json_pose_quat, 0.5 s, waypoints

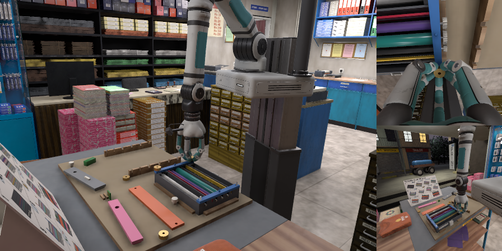R 362 146 78, 0 0 -100, -62 -78 0, 20, tips 0 -18 147, 16 -6 147, 10 15 146, -11 14 146, -16 -6 146. Base. Camera 689 1080 485, -30 -91 -27, -95 31 2
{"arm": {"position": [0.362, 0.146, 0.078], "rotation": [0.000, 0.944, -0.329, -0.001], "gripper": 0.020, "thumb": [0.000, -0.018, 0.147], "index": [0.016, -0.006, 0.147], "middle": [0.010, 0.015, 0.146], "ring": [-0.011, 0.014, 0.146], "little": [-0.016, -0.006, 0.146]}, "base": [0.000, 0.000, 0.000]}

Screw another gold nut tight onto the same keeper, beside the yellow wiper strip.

{"arm": {"position": [0.362, 0.146, 0.077], "rotation": [-0.001, 0.894, -0.448, 0.001], "gripper": 0.005, "thumb": [-0.001, -0.005, 0.141], "index": [0.002, -0.002, 0.139], "middle": [0.005, 0.002, 0.139], "ring": [-0.003, 0.001, 0.138], "little": [-0.006, -0.002, 0.141]}}
